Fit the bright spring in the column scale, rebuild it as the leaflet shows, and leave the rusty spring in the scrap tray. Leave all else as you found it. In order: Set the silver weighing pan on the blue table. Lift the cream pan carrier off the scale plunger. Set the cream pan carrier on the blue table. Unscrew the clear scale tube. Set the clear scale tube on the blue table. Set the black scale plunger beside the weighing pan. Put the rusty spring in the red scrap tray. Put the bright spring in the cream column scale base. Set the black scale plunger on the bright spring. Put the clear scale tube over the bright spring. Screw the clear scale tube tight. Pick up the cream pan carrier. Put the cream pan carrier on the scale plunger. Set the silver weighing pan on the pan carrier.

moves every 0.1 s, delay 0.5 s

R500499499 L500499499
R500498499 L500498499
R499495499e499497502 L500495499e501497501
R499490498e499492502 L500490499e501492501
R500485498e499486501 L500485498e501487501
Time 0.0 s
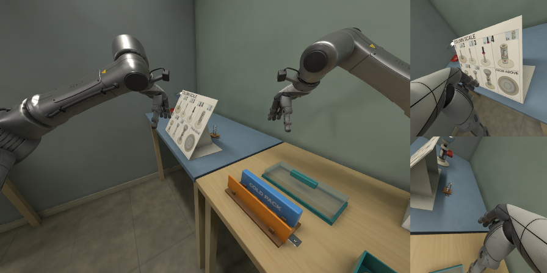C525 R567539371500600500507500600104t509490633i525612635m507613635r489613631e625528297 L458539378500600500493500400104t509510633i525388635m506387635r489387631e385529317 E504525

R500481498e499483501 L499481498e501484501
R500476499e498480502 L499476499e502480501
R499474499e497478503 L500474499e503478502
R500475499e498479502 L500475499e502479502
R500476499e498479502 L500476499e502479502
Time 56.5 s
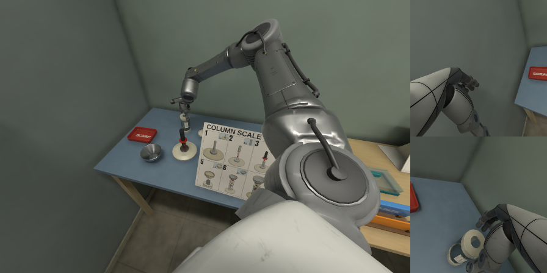C544 R469616425500600500467500594073t511507634i525596635m507596635r489543571e545517367 L366532313500600500563500423104t509510633i525388635m506387635r489387631e356522218 E461544

R502499447499498499500t500502500i500495500m500496500
R502502445499497499500t500498500i500499500m500499500
R502503446499497499500t501511498i500495499m500494498r500500499
R502503448499498500500t500501500i500498500m500499500r500500501
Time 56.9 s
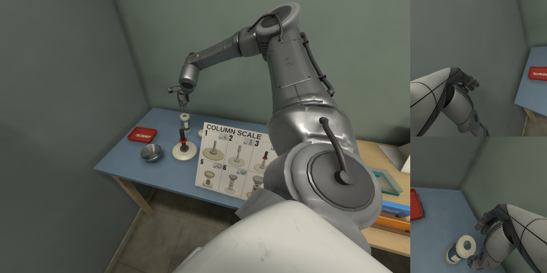C544 R469600417499600501464499593049t513519634i525585635m507584636r489543571e552508363 L366532313500600500563500423104t509510633i525388635m506387635r489387631e356523218 E461544

R502503456499498500500t500502500m500499500
R502502466t500498501m500502501r500500501e493495499
R501501479499499499500
Rt500499500
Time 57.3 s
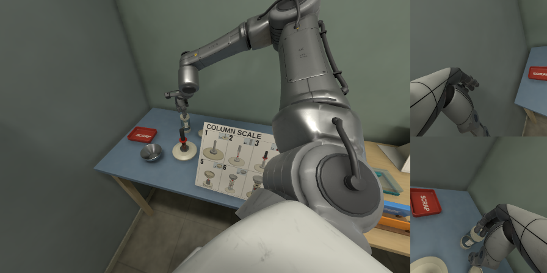C544 R470599396499600501460499592042t514521634i525579635m507578635r489543571e556503361 L366532313500600500563500423104t509510633i525388635m506387635r489387631e356522218 E461544

hold
R501500499
hold
R501507499
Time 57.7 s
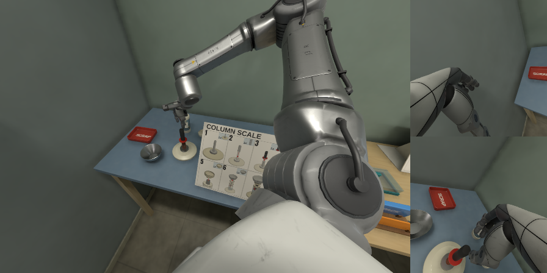C544 R470600380499600500458499591037t514524634i525577635m507577635r489543572e555501360 L366532313500600500563500423104t509510633i525388635m506387635r489387631e356522218 E461544

R500517499m500499500
R500525499t500503500i500496500m500496500
R500526500t501504500i500495500m500495500
R501519500i500495500m500495500
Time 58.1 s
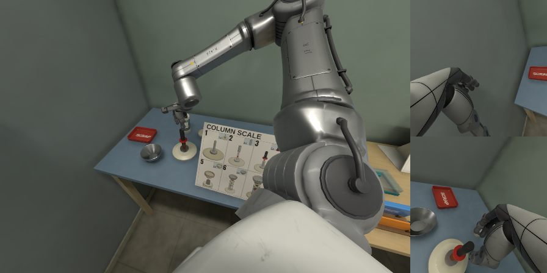C544 R470600379500600500458500591038t514524634i525577635m507578635r489543572e555501360 L366532313500600500563500423104t509510633i525388635m506387635r489387631e356523218 E461544

Rt501503500i500495500m500495500
Rt500503500i500495500m500495500
Rt500503501i500495500m500495500
Rt500503501i500495500m500495500
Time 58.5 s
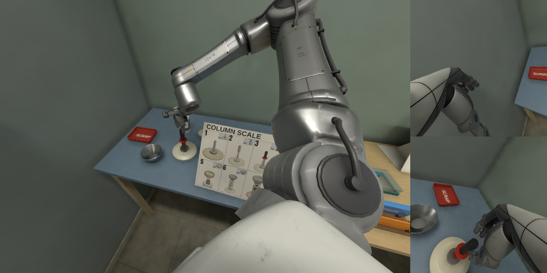C544 R470608379500600499458500591034t514525634i525575635m507575635r489543572e551506363 L366532313500600500563500423104t509510633i525388635m506387635r489387631e356523218 E461544

Rt501504500i500495500m500495500
Rt501506500i500494500m500495500
Rt500503499i500499499m500499499
Rt501509497i499497498m500497498r500500499
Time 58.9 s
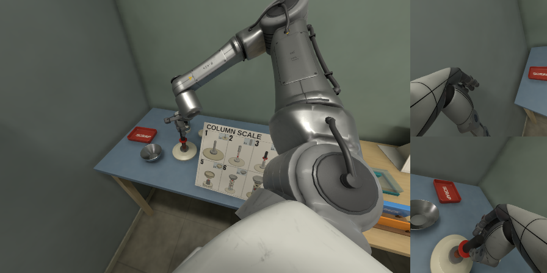C544 R471611379500600500458500591023t515529634i526568635m506568636r489543572e550507363 L366532313500600500563500423104t509510633i525388635m506387635r489387631e356523218 E461544

Rt502516495i498494497m500494496r500500497
Rt502519494i498491497m500492496r500500497
Rt501517495i498490497r500500497
Rt501517495r500500497
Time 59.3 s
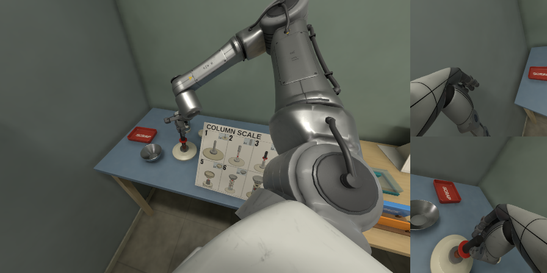C544 R470611379500600500458500591017t515531635i526564636m507564636r489543572e550507363 L366532313500600500563500423104t509510633i525388635m506387635r489387631e356523218 E461544

R501493499t501517495r500500497
R501482499t501517495r500500497
R498470495501499500500t501517495i499491497r500501497
R495461489501497500500t501517495r500501497e505480490
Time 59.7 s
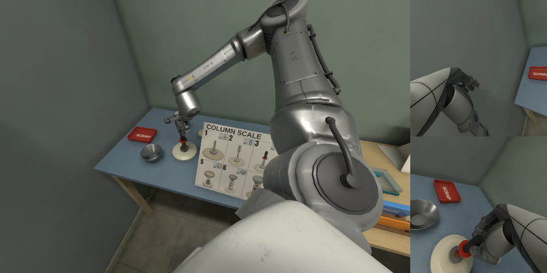C544 R471611379500600500458500591015t516533634i525565635m507564635r489543569e550507363 L366532313500600500563500423104t509510633i525388635m506387635r489387631e356523218 E461544

R489472478500496500500t501517495r500501497
R481496467499496500500t501517495m499492497
R477518460499495499500t501517495r500501498
R476527459500495499500t501517495
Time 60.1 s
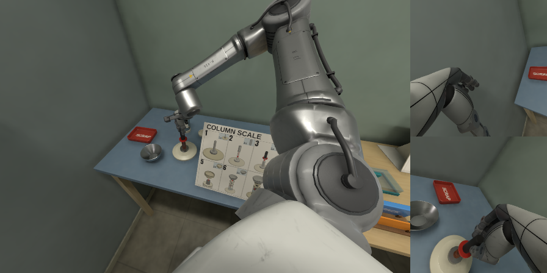C544 R471607379500600500458500591015t516533634i525564635m507564635r489543565e553504361 L366532313500600500563500423104t509510633i525388635m506387635r489387631e356523218 E461544

R478531460500495500500t501517495r500502499e450514507
R481535463500495501500t501517495e450519506
R487540472500495501500t501517495
R492546482500495500500t501517495
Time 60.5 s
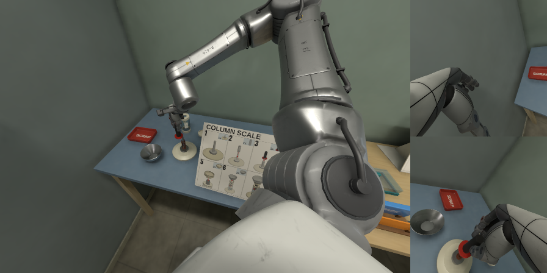C544 R465600370500600500453500588015t516533634i526564635m507564635r489545561e545501361 L366532313500600500563500423104t509510633i525388635m506387635r489387631e355523218 E461544

R497544491500496500500t501517495
R500537496500497500500t501517495
R501526499t501517495
R501517500500499501500t501516496
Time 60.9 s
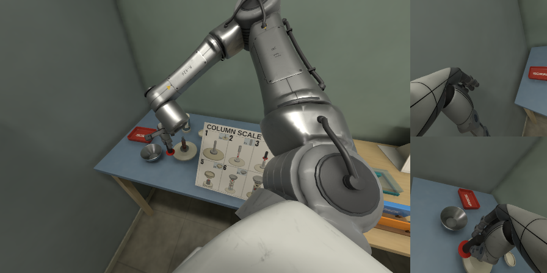C544 R456614354500600500447500585015t516533634i526564635m506564635r489547560e526508364 L366532313500600500563500423104t509510633i525388635m506387635r489387631e356522218 E461544

R501508500t500508498i499496499m500496499
R502503499t500500499i500501500m500500501
R501501499t500499500m500501500
Ri500501500
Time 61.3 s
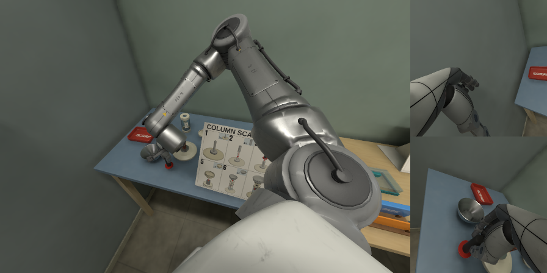C544 R454631351501600500442501582015t516533634i526564635m506564635r489547560e519520367 L366532313500600500563500423104t509510633i525388635m506387635r489387631e356523218 E461544

Rt500499500i500501500m500501499
R501499500i500502500m500502500
Rt499496500i500506500m500507500r500499501
Rt499493500i500510500m500510500r500498505
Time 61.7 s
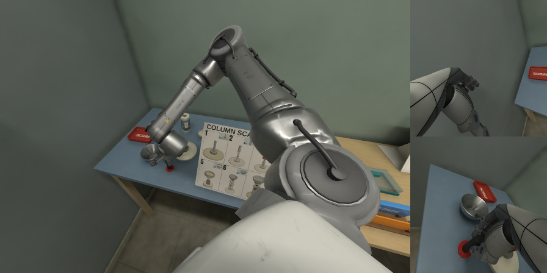C544 R454635351500600500442500581017t515531634i526565636m506564636r489547560e519523367 L366532313500600500563500423104t509510633i525388635m506387635r489387631e356523218 E461544

Rt499493500i500509500m500510500r500499506
Rt499496500r500499506
Rt500499500i499502500r500499505
Rr500499504
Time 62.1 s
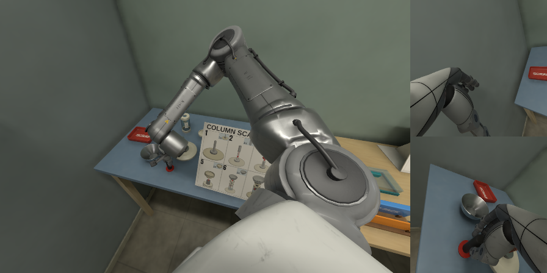C544 R454635351500600500442500581023t515529634i526568636m506568635r489546560e519523367 L366532313500600500563500423104t509510633i525388635m506387635r489387631e356523218 E461544

Rt500501500r500499503
R501498499
R501490499500502500500
R501479499500505500500e500484496
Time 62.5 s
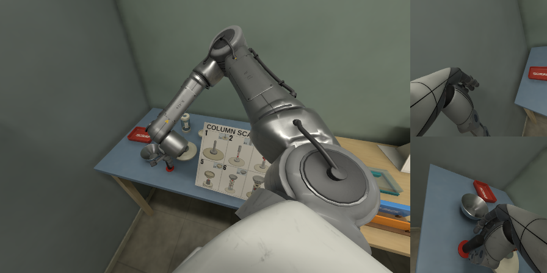C544 R454635351500600500442500581038t514523634i526577636m506578635r489544568e519523367 L366532313500600500563500423104t509510633i525388635m506387635r489387631e356523218 E461544

R501466501500510500500e502475493
R503459503500514500500
R509462513500517500500
R516470526500518499500
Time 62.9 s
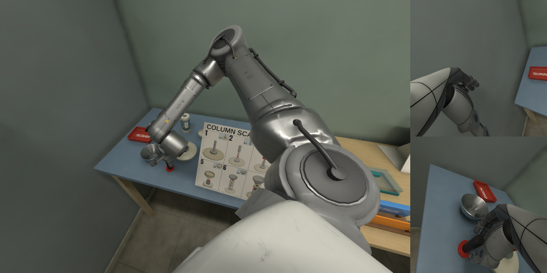C544 R454633351500600500443500582038t514524634i525577636m506578635r489543571e519522367 L366532313500600500563500423104t509510633i525388635m506387635r489387631e356523218 E461544

R522482536500518499500
R524491540500518500500
R525497540500518500500
R523497538500517500500e518501501
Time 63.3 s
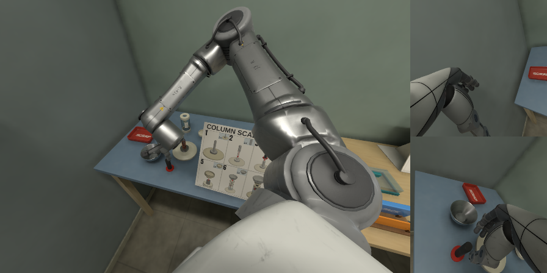C544 R456619354499600500458500591038t514524634i525577636m506578635r489543571e523511365 L366532313500600500563500423104t509510633i525388635m506387635r489387631e356522218 E461544

R519497531501513499500
R514497522501510499500
R508499511
R503499503500502500500
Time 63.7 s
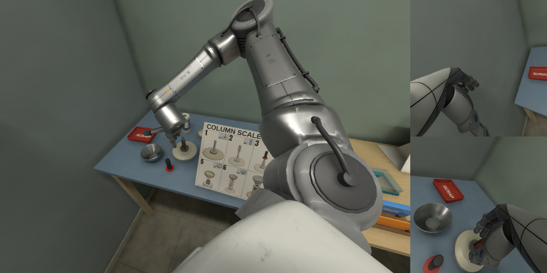C544 R465614369500600499483500599038t514524634i525577636m506578635r489543571e534509365 L366532313500600500563500423104t509510633i525388635m506387635r489387631e356522218 E461544

hold
hold
hold
hold
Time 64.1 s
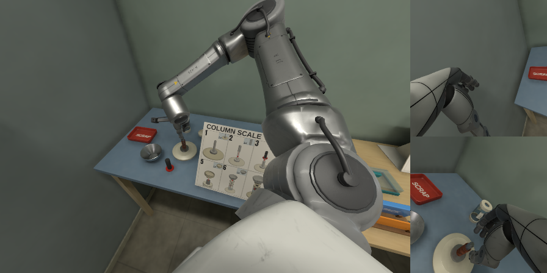C544 R471613379500600500498500600038t514524634i525577636m506578635r489543571e539509365 L366531313500600500563500423104t509510633i525388635m506387635r489387631e356522218 E461544

R501509499
R501518499
R500526500
R500527500t500502500i500498500m500498500
R500525499t501505500i500495500m500495500
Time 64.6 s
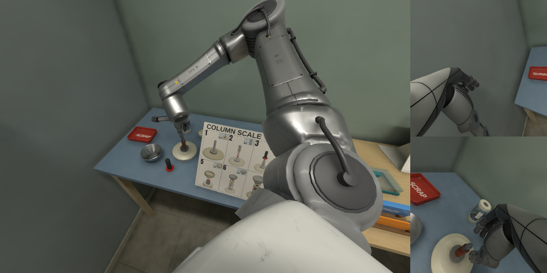C544 R471613379500600500498500600038t514524634i525577636m506578635r489543571e539509365 L366532313500600500563500423104t509510633i525388635m506387635r489387631e356522218 E461544

R501520499501500501500i500495500
R501511499t501504500i500495500m501495500
R501503499t501504500i500495500m501495500
Rt501504500i500495500m500495500
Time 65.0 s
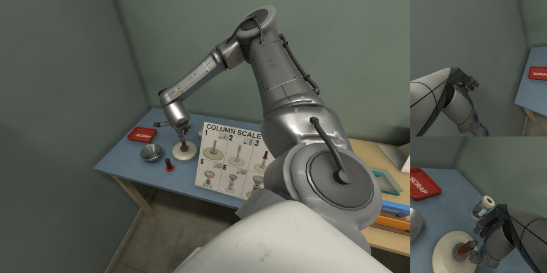C544 R471623379500600500498500600037t514524634i525577636m506577635r489543571e535515367 L366532313500600500563500423104t509510633i525388635m506387635r489387631e356522218 E461544

Rt501504500i500494500m500495500
Rt501504500i500494500m500495500
Rt501504500i500494500m500495500
Rt500499500i500499500m500494500
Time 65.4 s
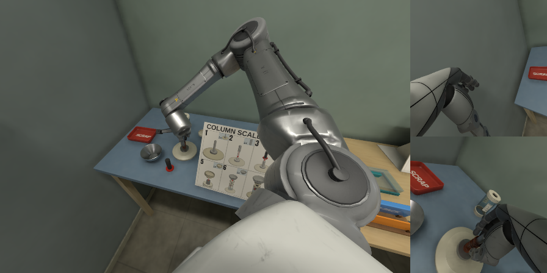C544 R470628379500600500498500600024t515530634i525570636m507571635r489543571e533519368 L366531313500600500563500423104t509510633i525388635m506387635r489387631e356522218 E461544

Rt500504499i500497499m500498499
Rt501511497i499495498m500497498r500500498
Rt501514496r500500497
Rt501512497i499495498m499496498r500500497
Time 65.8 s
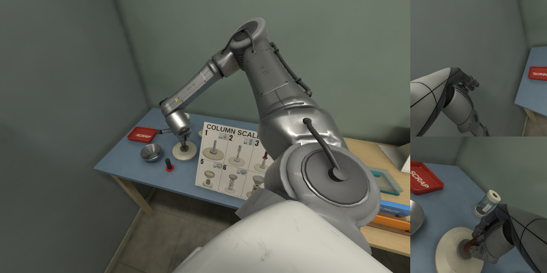C544 R470628380500600500498500600016t516533635i526564636m507565636r489543571e533519368 L366532313500600500563500423104t509510633i525388635m506387635r489387631e356522218 E461544

Rt501511497i499494498m499495498r500500497
R501497499t501511497i499493498r500500497
R501488499t501512497r500500497
R501476499t501512497m500495498r500501497e505484496
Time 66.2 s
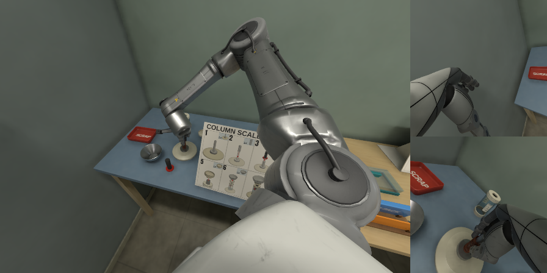C544 R470628380500600500498500600014t516534634i526564636m507564636r489543569e533519368 L366532313500600500563500423104t509510633i525388635m506387635r489387631e356522218 E461544

R501461499t501512497r500501497
R500450498t501513496i498493497m500494497r500501497
R500445499t501514496i498492497
R497445501t501515495r500501498
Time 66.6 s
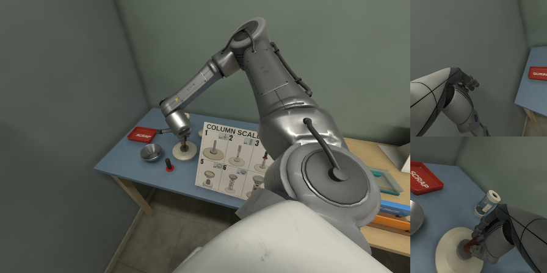C544 R471627379500600500498500600014t516534634i526564636m506564635r490543565e534518368 L366532313500600500563500423104t509510633i525388635m506387635r489387631e356522218 E461544

R484453506500498499500t501515496
R471467512500496499500t501515496r499502499e486488495
R460489517500492500500t501515496e472500500
R454509520500490500500t501515495
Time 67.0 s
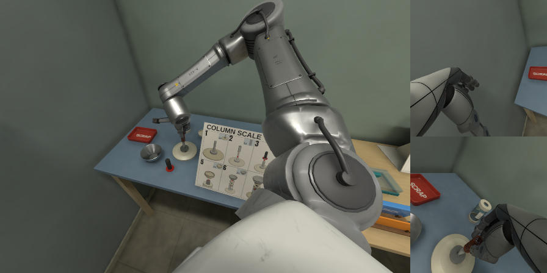C544 R471609380499600501498499600013t516534634i526563635m507564635r489545562e541507364 L366532313500600500563500423104t509510633i525388635m506387635r489387631e356523218 E461544

R453521520500489500500t501515495
R454524520500488501500t501515495
R456524520501488501500t501515496
R456524520501488502500t501515496
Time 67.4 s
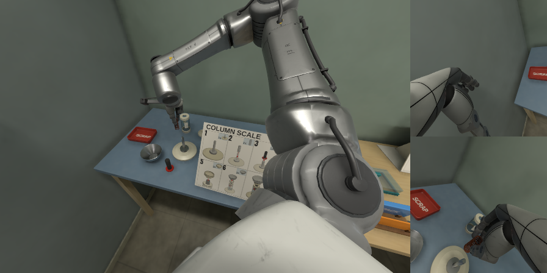C544 R460595384500600500492500600013t516534634i526564635m507564635r489547560e538502362 L366532313500600500563500423104t509510633i525388635m506387635r489387631e356523218 E461544

R455525520501488502500t501515496
R455526520501488502500t501515495i498491497
R455525520501488501500t501515495
R455525520501489501500t501515495
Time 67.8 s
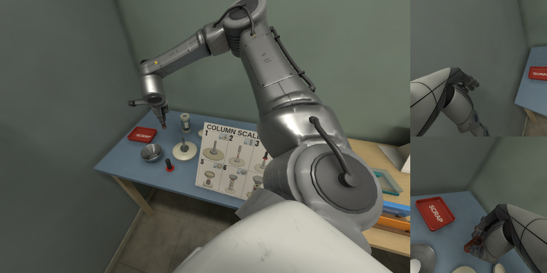C544 R441604393501600500476501597013t516534634i526564636m507564635r488547560e524511364 L366532313500600500563500423104t509510633i525388635m506387635r489387631e356523218 E461544

R456524519501489502500t501515496
R459524518501489502500t501515496
R468519515501491502500t501515496
R477514511501494502500t501515495
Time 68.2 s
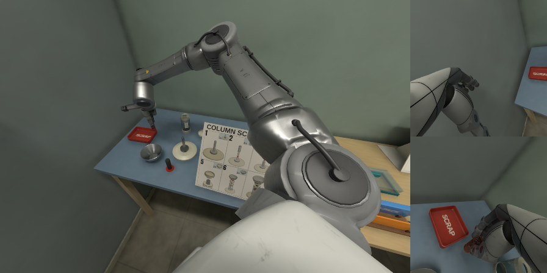C544 R420616403502600500458501591013t516534634i526564636m507564635r488547560e510524365 L366532313500600500563500423104t509510633i525388635m506387635r489387631e356523218 E461544

R489507505t501515495
R497503501501499501500t500515495
Rt500515496
R502500499501500501500t500515496
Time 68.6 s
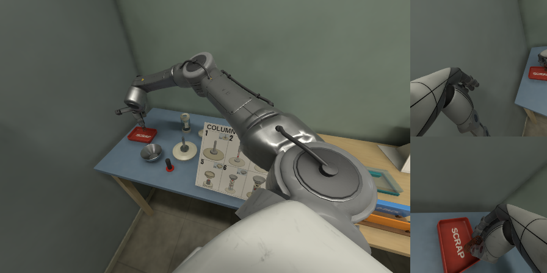C544 R405624409501600499447501585013t516534634i526564636m507564635r488547560e496541362 L366532313500600500563500423104t509510633i525388635m506387635r489387631e356522218 E461544

Rt500515496
Rt500515495
R501500498t500515495
R502506498t500515495
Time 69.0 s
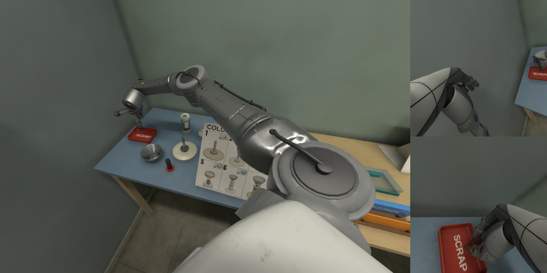C544 R402626411500600500445500584013t516534634i526564636m507564635r488547560e493546360 L366532313500600500563500423104t509510633i525388635m506387635r489387631e356522218 E461544

R502514498t500515496
R502518498t500515496
R502517498t500515496
R502512499t500515495
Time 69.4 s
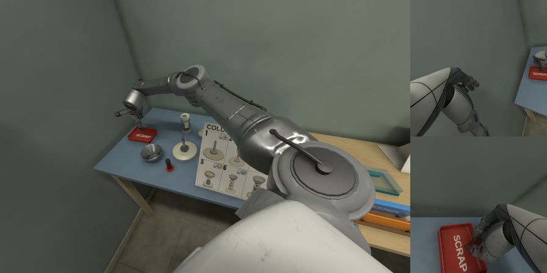C544 R402626411500600501445499584013t516534634i526564636m507564635r488547560e493545361 L366532313500600500563500423104t509510633i525388635m506387635r489387631e356522218 E461544

R502508499t500511497i499493498m500496498
R502505499t500504499i500498499m500498499
Rt500499500i500501500m500501500
hold
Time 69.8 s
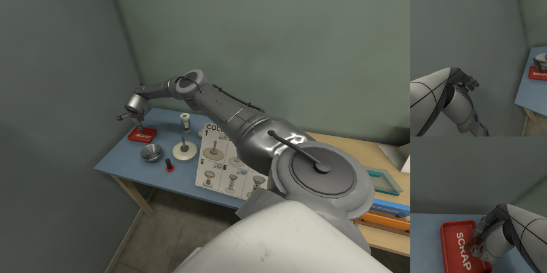C544 R402633411500600500445500584013t516534634i526564636m507564635r488547560e492550360 L366532313500600500563500423104t509510633i525388635m506387635r489387631e356522218 E461544

Rt500499500m500501500
Ri500501500m500501500
Rt500497500i500503500m500503500
Rt499494500i500508500m500507500r500499503
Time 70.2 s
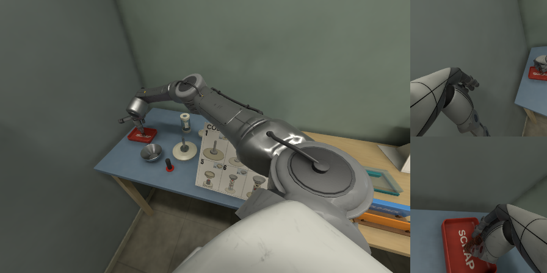C544 R402636411500600500445499584015t516533634i526564636m507565635r488547560e492552359 L366532313500600500563500423104t509510633i525388635m506387635r489387631e356522218 E461544

Rt499492500i500510500m500510500r501497507
Ri500509500m500509500r501497507
R502498498m500505500r500498506
Rr500500504
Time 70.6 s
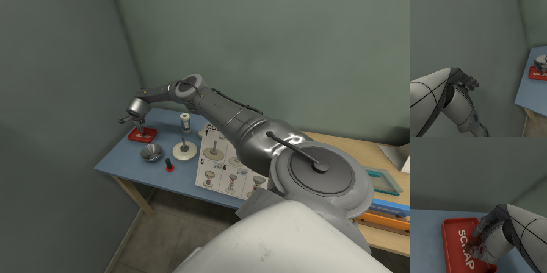C544 R402636411500600501445499584019t515531634i526566636m507567635r488547560e492552359 L366532313500600500563500423104t509510633i525388635m506387635r489387631e356522218 E461544

Rr500500503
hold
hold
R502487499500502500500
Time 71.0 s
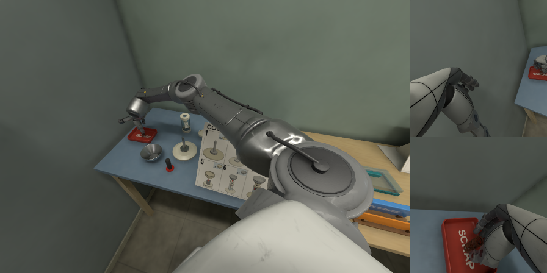C544 R402636411500600500445499584037t514524634i526577636m507577635r489543568e492552360 L366532313500600500563500423104t509510633i525388635m506387635r489387631e356522218 E461544

R502473499500506500500
R502458499500512500500
R502451498500516500500
R504446498500519500500
R508446498500520500500
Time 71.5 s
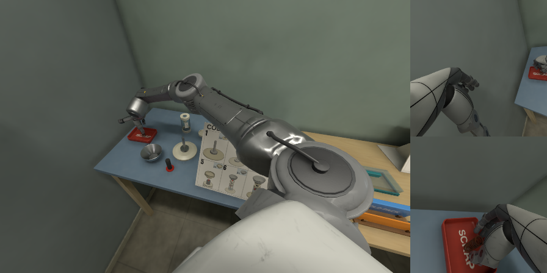C544 R402633411500600501447499585038t514523634i526578636m507578635r489543571e492550360 L366532313500600500563500423104t509510633i525388635m506387635r489387631e356522217 E461544

R515448498499520499500
R523452498499519499500e502467495
R534459497500520499500
R542467496500520499500
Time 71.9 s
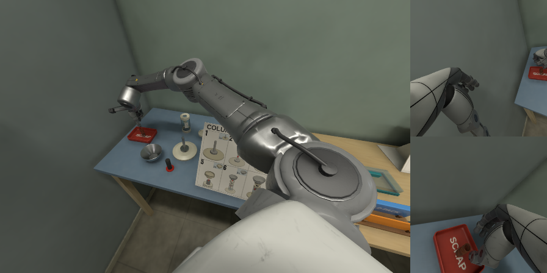C544 R403616411499600501464499593038t514523634i526578636m507578635r489543571e491537359 L366532313500600500563500423104t509510633i525388635m506387635r489387631e356522218 E461544

R549480496499520499500
R553492497499520499500
R555502497499520499500
R554506496499520499500
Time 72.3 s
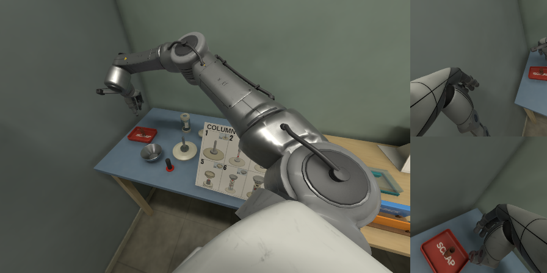C544 R411597410499600501492499600038t514523634i526578636m507578635r489543571e495521358 L366532313500600500563500423104t509510633i525388635m506387635r489387631e356522218 E461544

R554510495499520499500
R554511494499520499500
R554512493499520498500
R553512493499520499500
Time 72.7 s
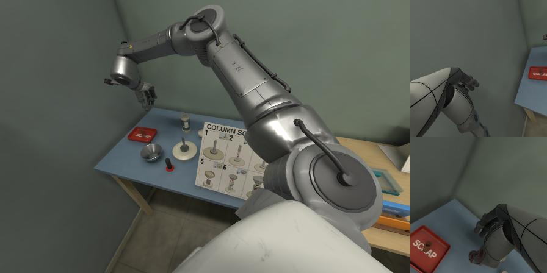C544 R431592408499600501520499598038t514523634i526578636m507578635r489543571e507511360 L366531313500600500563500423104t509510633i525388635m506387635r489387631e356522218 E461544

R553512492499520499500
R553512491499520499500
R553513489499520499500
R553513488499520499500e523502503
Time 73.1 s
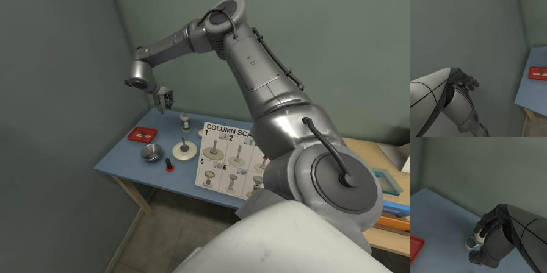C544 R453596406499600501546500589038t514523634i526578636m507578635r489543571e518509363 L366531313500600500563500423104t509510633i525388635m506387635r489387631e356522218 E461544

R552513488499520499500
R552512487499520499500
R552512486499520499500
R551512485499520499500
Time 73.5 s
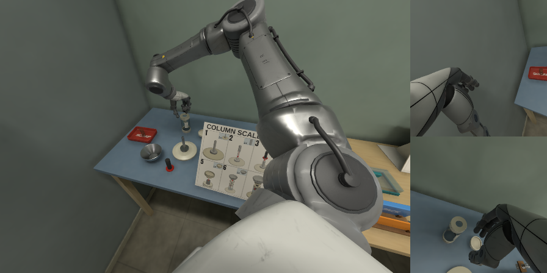C544 R474602403499600501569500572038t514523634i526578636m507578635r489543571e530509365 L366531313500600500563500423104t509510633i525388635m506387635r489387631e356522218 E461544

R551512483499520499500
R551513482499520499500
R551513481499520500500
R550512481499520500500e537514497
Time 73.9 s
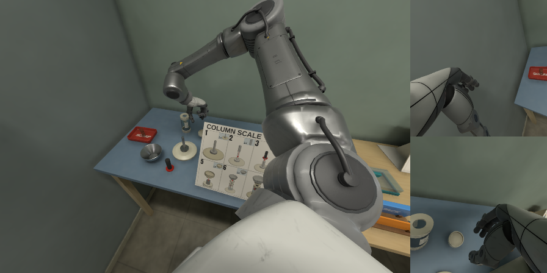C544 R494607398499600501586500551038t514523634i526578636m507578635r489543571e542510365 L366532313500600500563500423104t509510633i525388635m506387635r489387631e356522218 E461544

R549511480500520499500
R549512480500520499500
R548512478499520499500
R548511478499520500500
